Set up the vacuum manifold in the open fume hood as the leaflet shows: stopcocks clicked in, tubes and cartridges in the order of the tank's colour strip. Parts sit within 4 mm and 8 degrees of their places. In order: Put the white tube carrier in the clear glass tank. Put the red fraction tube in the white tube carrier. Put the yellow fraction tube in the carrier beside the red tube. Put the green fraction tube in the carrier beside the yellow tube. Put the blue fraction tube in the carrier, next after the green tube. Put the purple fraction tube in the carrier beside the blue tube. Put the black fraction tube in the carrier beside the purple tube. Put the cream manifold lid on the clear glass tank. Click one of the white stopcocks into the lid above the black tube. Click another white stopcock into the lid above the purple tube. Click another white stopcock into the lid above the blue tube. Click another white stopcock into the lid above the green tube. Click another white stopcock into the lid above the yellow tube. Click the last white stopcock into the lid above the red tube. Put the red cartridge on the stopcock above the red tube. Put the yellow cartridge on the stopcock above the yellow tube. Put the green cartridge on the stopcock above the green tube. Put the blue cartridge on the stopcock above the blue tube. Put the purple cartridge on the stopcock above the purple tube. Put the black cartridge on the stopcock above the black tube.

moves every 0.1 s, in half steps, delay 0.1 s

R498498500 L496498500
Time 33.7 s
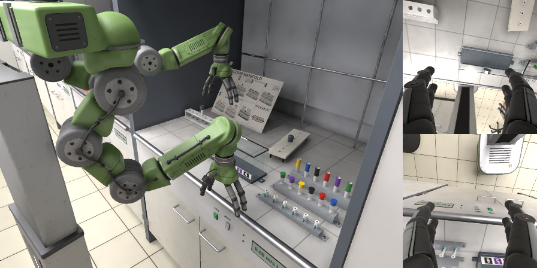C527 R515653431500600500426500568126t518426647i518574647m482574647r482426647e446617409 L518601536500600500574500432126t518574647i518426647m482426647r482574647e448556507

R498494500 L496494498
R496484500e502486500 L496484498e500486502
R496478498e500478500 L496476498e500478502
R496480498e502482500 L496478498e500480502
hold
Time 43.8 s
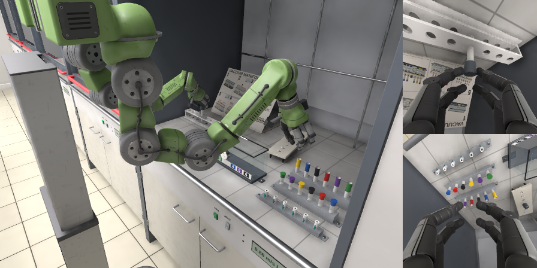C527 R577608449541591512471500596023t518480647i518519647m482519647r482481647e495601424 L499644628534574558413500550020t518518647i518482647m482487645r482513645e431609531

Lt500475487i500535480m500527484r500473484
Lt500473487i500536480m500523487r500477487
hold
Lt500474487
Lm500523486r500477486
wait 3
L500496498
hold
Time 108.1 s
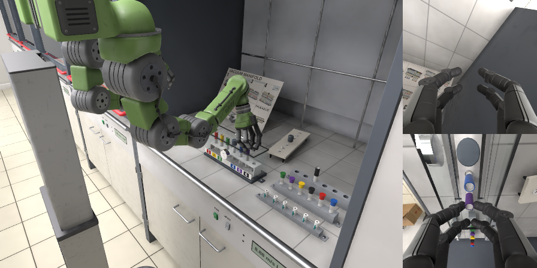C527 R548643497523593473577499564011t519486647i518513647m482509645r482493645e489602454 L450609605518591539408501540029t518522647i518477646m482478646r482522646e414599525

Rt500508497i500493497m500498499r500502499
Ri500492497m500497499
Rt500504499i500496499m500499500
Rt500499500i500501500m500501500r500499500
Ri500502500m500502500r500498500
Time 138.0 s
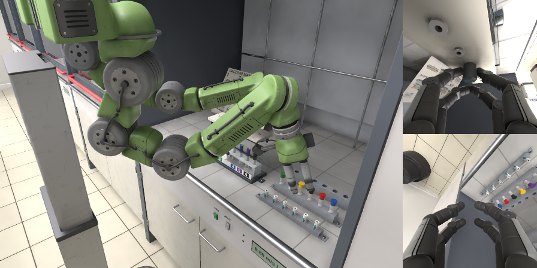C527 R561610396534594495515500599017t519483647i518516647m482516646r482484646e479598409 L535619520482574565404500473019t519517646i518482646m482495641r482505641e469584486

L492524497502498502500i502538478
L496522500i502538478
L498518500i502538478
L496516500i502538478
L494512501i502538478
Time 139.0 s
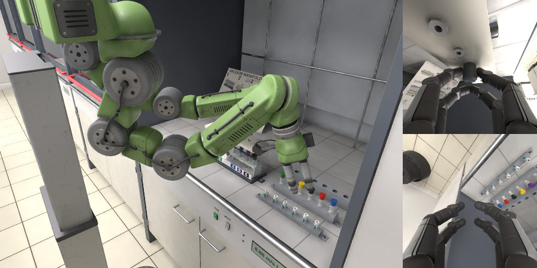C527 R561610396534594495515500599017t519483647i518516647m482516646r482484646e479598409 L532628518480573565404499472019t519517646i518482646m482495641r482505641e468589485

Li502538478
Li502538478
Li502538478
L496498500i502538478
L496506500i502539478
L496510500i502539478
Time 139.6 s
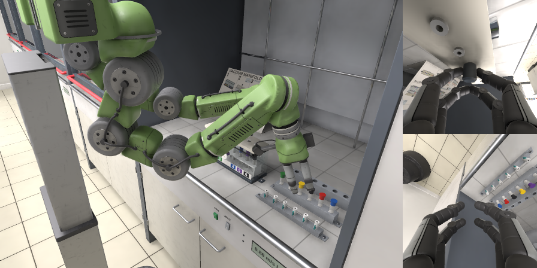C527 R561610396534594495515500599017t519483647i518516647m482516646r482484646e479598409 L532629518480573565404499472019t518517646i518482646m482495641r482505641e468589485

L496512500i502539478
L496510500i502539478
Li502539478
Li502538478
Li502538478
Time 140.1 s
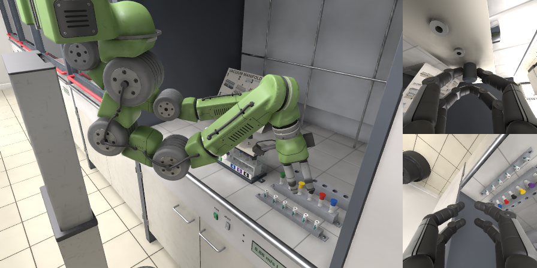C527 R561610396534594495515500599017t519483647i518516647m482516646r482484646e479598409 L532632518480573565404499472019t518517646i518482646m482495641r482505641e468590485

Lt501474487i502538478
R496500504t500498499i500502499m500503500r500498500 L496498500t500482492i501527487m500515492r500485492
R496510520500496500500 Lt500496498i500507498m500504498r500496498
R496524541500492502500i500502500m500502500 Lt499501500i500499500m500499500r500501500
R498538562500488502500 Lt500501500i500499500m500499500r500501500
R499546576500486502500 Lt500501500i500499500m500499500r500501500
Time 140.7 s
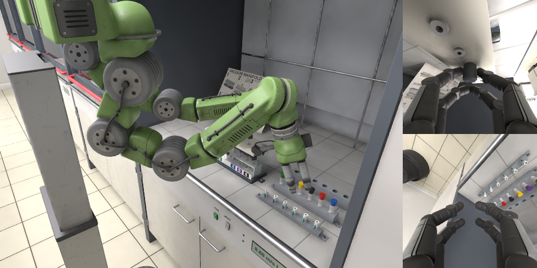C527 R561613401533594496513500599020t519482646i518518646m482518646r482482646e478600410 L532632518480573565404499472022t518519647i518481646m482493642r482506642e468591485

R498550585500486504500 Lt500502500i500498500m500498500r500502500
R496552589500484504500 L496494500t500506500i500494500m500491502r500511502
R498554587500482504500 L496474500t500507500i500493500m500487503r500514503
R498554587502484504500 L496452500t500504500i500496500m500487503r500514503
R496552587502484502500 L492432505498502500500i500499500m500490503r500509503
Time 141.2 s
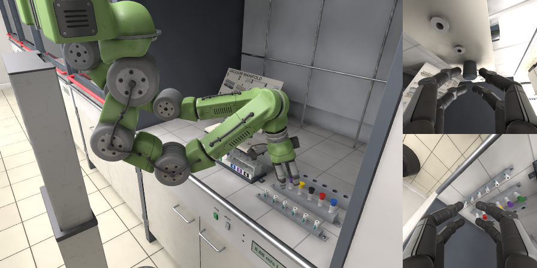C527 R562628424530595500498501600021t519481646i518519647m482518646r482482646e477607415 L532630518480573565404499472034t518525647i518475647m482485644r482515644e468590485

R496552587500484502500 L483426514498504500500r500506502
R496552589500484502500 L461438538496508500500m500496501
R498554585500484502500 L439456560496512498500t501500500
R497562573502486502500 L426470573494516499500r500501500
R497564553502490502500 L423480577494516501500
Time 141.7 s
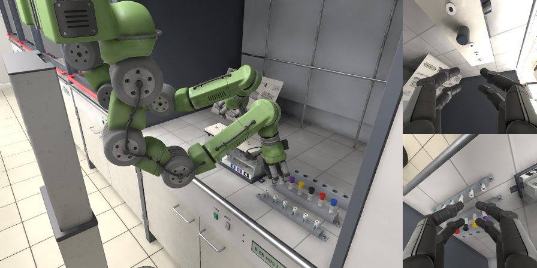C527 R562643448527596504483501599021t519481646i518519647m482518646r482482646e479613420 L526614525486576564402500479037t518526647i518474647m482475646r482525647e460588489

R496554526 L423484577494516501500
R499538508502498500500 L423486577494516501500
R498518498 L423488577494516501500
R498504496 L423492577494516501500
L423494579492516501500
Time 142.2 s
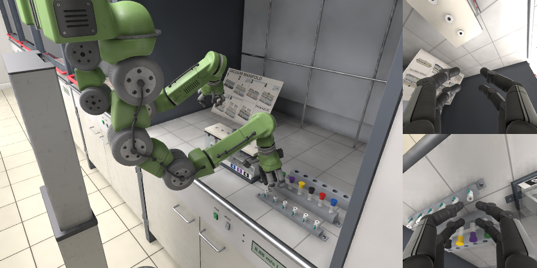C527 R562656455525597505479500598021t519481646i518519647m482518646r482482646e478617421 L506609547498580560400500496037t519526647i518474647m482474646r482526647e441597499

L423496579492516501500
L423496577492516501500
L423498577494516503500
L425498577494518503500
L426498575492518501500
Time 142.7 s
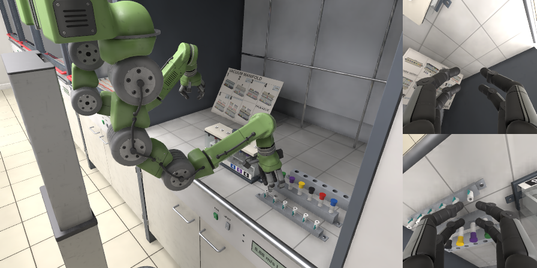C527 R562656455525597506479500598021t519481646i518519647m482518646r482482646e478617421 L486609568507584553401500512037t519526647i518474647m482474647r482526647e428603506

L424496575492516501500
L424496575494516503500
L425496577494518503500
L426496575494516503500
L428496573494516503500
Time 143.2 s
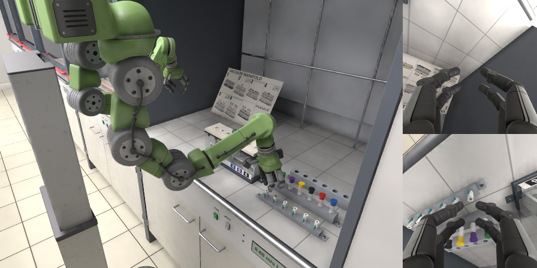C527 R562656455525597506479500598021t519481646i518519647m482518646r482482646e478617421 L466608589514588545404501529037t519526647i518474647m482474647r482526647e420603516

L435496564494516503500
L450496549496512502500
L467496531498506502500
L483498514
Le485460471
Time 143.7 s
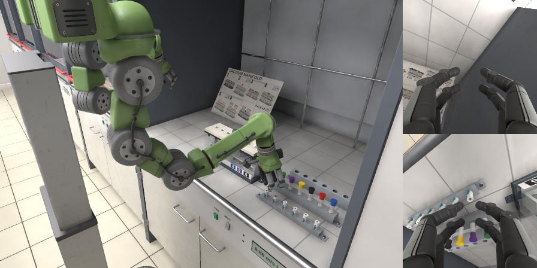C527 R562656455525597506479500598021t519481646i518519647m482518646r482482646e478617421 L451608605518591538409501541037t519526647i518474647m482474647r482526647e416599526

hold
hold
Le487460469
Le487460469
R498498500 L500498496
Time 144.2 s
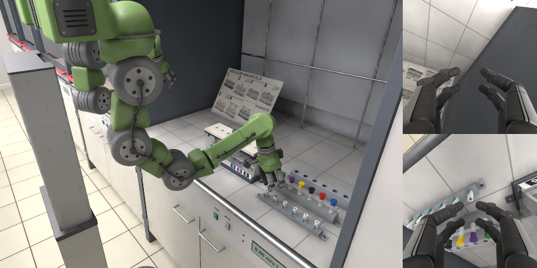C527 R562656455525597506479500598021t519481646i518519647m482518646r482482646e478617421 L451608606517591538409500541037t519526647i518474647m482474647r482526647e416599527

L502498496
hold
R498500498
hold
hold
R498508498
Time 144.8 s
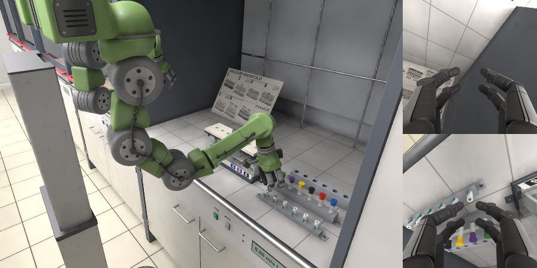C527 R562656455525597506479500598021t519481646i518519647m482518646r482482646e478617421 L451608605517591538409500541037t519526647i518474647m482474647r482526647e416599527

R496520498500498500500
R496528498
R498528498
R498518500
hold
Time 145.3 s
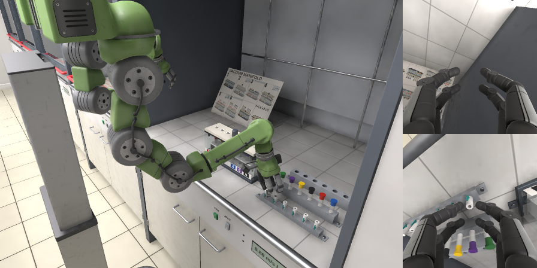C527 R561662455525597506478500598021t519481646i518519647m482518646r482482646e477618421 L451608605517591538409500541037t519526647i518474647m482474647r482526647e416599527

R498500498
Ri500499500m500499500
Rt500504500i500495500m500495500r500504500
hold
Ri500495500m500495500r500504500
Rt500504500i500495500m500495500r500504500
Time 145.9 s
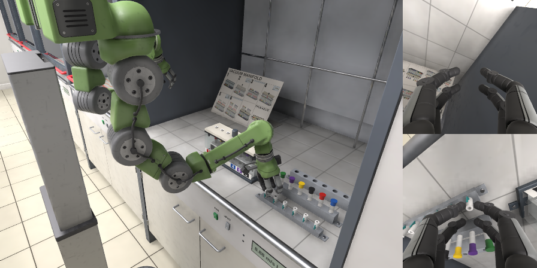C527 R561663456525597506478500598014t519485646i518515647m482514647r482485646e477618421 L451608605517591538409500541037t519526647i518474647m482474647r482526647e416599527

Rt500504501i500495500m500495500r500504500
Rt500499500i500499500m500495500r500504500
Rt500498500m500495500r500505500
Rm500495500
Rr500505500
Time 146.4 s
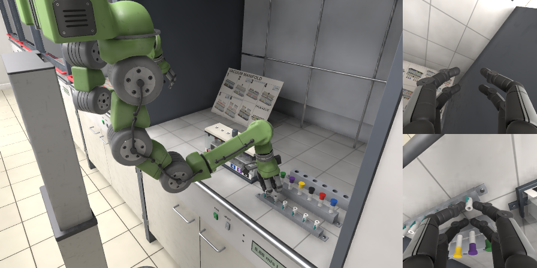C527 R561663456525597506478500598012t519485647i518512647m482507647r482491646e477618421 L451608605517591538409500541037t519526647i518474647m482474647r482526647e416599527

Rt500501499i500497499m500498499
Rt500512495i500482492m500484491r500516492
Rt500522490i500469483m500471481r500528482
Rt500527486i500464477m500464475r500534475
hold
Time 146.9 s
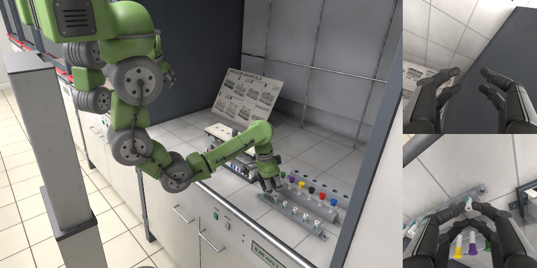C527 R561663456525597506478500598006t519487646i518509646m482504645r482495645e477618421 L451608605517591538409500541037t519526647i518474647m482474647r482526647e416599527

Rt500525486m500466476r500533477
hold
hold
R500482498
R498460500
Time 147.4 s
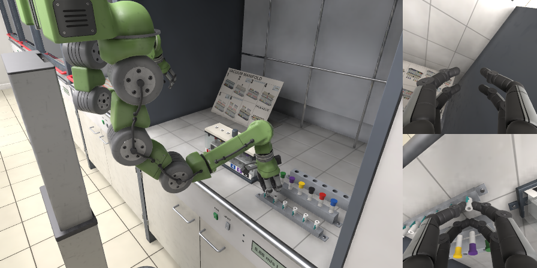C527 R561662455525597506478500598006t519488646i518510646m482504645r482495645e477618421 L451608605517591538409500541037t519526647i518474647m482474647r482526647e416599527

R496440504
R493428511
R490418521
R487412529
R485410533
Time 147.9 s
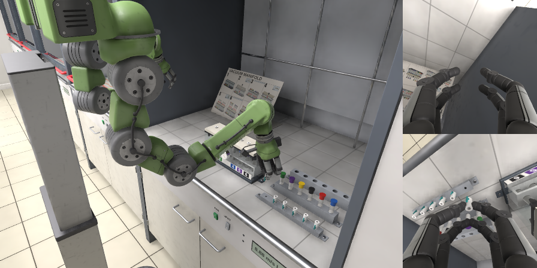C527 R560644459526596506478500598006t519488646i518510646m482504645r482495645e480614423 L451608605517591538409500540037t519526647i518474647m482474647r482526647e416599527

R485412537
R486422549
R488436563500498500500
R491458579500496500500
R492478589
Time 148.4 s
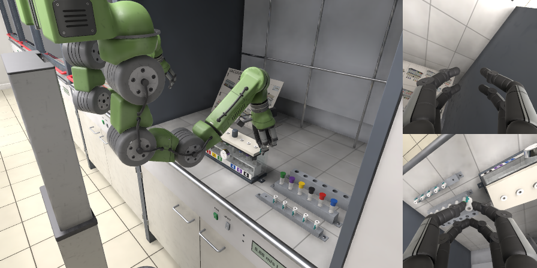C527 R556623474526596506477500597006t519488646i518510646m482504645r482495645e485603430 L451608605517591538409500540037t519526647i518474647m482474646r482526647e416599527

R494494589500496500500
R495504579
R495518551502498500500
R496528520
R498520502
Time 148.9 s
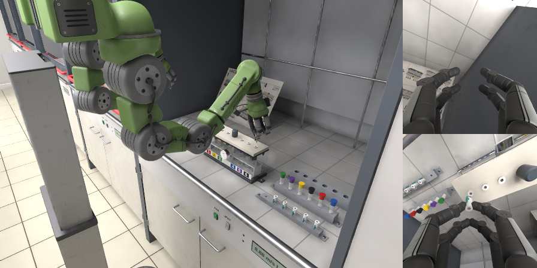C527 R555625494525597506475501597006t519488646i518510646m482504645r482495645e490600442 L452608606517591538409500541037t519526647i518474647m482474647r482526647e416599526

hold
hold
hold
hold
hold
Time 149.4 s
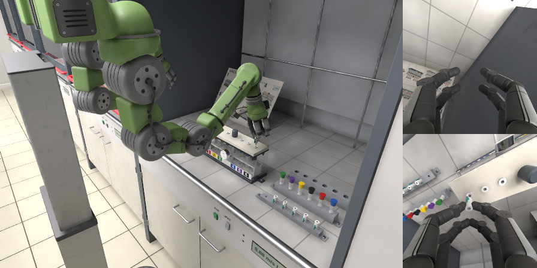C527 R555627494525597507475500597006t519488646i518510646m482504645r482495645e490602442 L451608605517591538409500540037t519526647i518474647m482474647r482526647e416599526

R498506500500498498500
R498514500
R498518498
R498518496
R500518496
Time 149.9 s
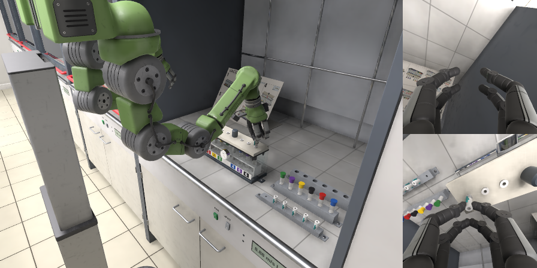C527 R555630494526596507474500597006t519488646i518510646m482504645r482495645e489603442 L451608605517591538409500541037t519526647i518474647m482474647r482526647e416599526

R500520498
R498520498
R498526496
hold
hold
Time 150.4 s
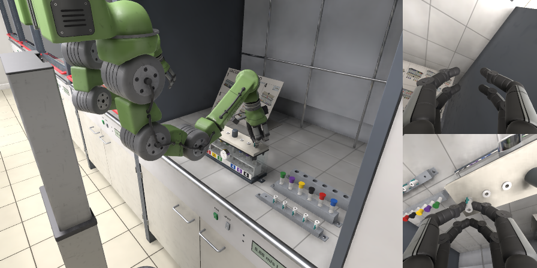C527 R555632494526596507474500597005t518488645i518509645m482504645r482495645e489605442 L451608605517591538409500541037t519526647i518474647m482474647r482526647e416599527

R500512498
R500502498
R498496498
R498490498
R498488498
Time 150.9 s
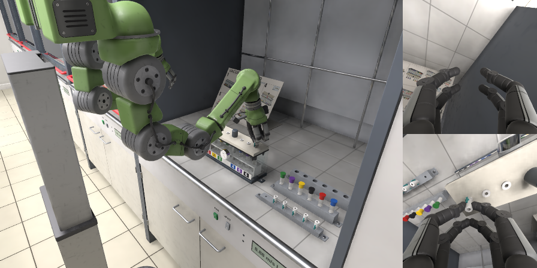C527 R555632494525597507474500596006t519488645i518509646m482504645r482495645e489605442 L452608606517591538409500541037t519526647i518474647m482474647r482526647e416599527

R498490496
hold
hold
hold
R500502498
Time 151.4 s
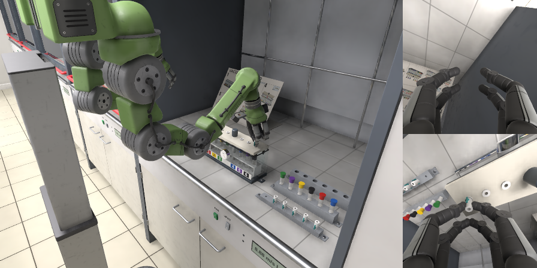C527 R555630494526596507474500597006t519488645i518510646m482504645r482495645e489604442 L451608605517591538409500540037t519526647i518474647m482474647r482526647e416599526

Rt500519491i500472484m500473483r500526484
R500500498t500507498i500490496m500490496r500510496
Rt500499500i500501500m500501500r500499500
R498498496i500501500
Rt500499499i500501499m500501499r500499499
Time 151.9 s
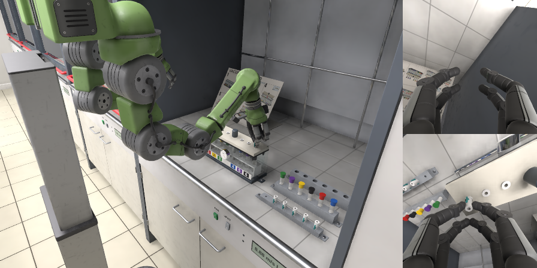C527 R555631494526596507474500597010t519486646i518511647m482506646r482493646e489604442 L451608606517591538409500541037t519526647i518474647m482474647r482526647e416599526

Rt500499499i500501499m500501499r500499499
Rt500497500i500503500m500503500r500497500
Rt500497500i500503500
Rt500498500i500504500m500505500r500495500
Rm500508500r500494500
R500496498t500501501m500507501r500494501
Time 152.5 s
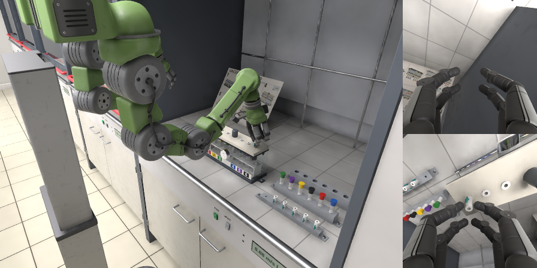C527 R555631494526596507474500597018t519482646i518516646m482510646r482488646e489604442 L451608605517591538409500541037t519526647i518474647m482474647r482526647e416599526

R500480498m500505501
R499462492t500499501i500502501m500504501r500497501
R499458472t500499500r500498500
R501464448
R503480423
